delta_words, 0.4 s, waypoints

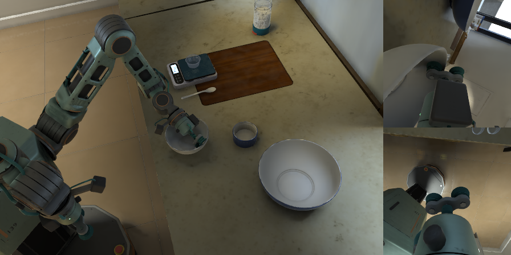R -295 733 328, 8 99 6, 56 0 -83, 40. L -46 990 705, 64 35 -68, 24 -94 -26, 0. Camera 1110, -6 79 62, 100 8 0

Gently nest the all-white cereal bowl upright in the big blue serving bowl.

R right 0 L right 9 up 20 near 4 tipnear 1 tipright 1
